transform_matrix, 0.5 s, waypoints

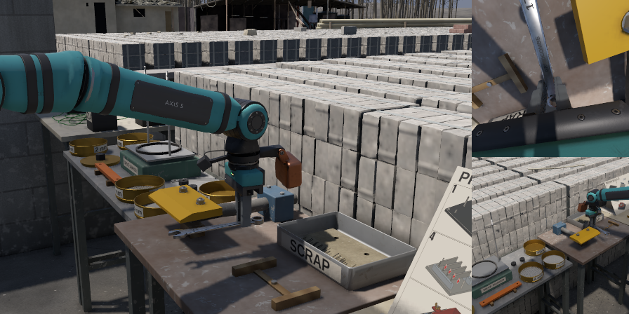R 727 161 81, 0 0 -100, 7 100 0, 16. Camera 252 -833 511, 40 88 -25, 91 -42 -1
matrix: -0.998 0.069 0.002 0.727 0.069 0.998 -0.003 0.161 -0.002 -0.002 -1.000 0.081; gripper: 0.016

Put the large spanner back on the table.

matrix: -0.998 0.067 -0.005 0.726 0.067 0.998 -0.002 0.162 0.005 -0.002 -1.000 0.013; gripper: 0.029
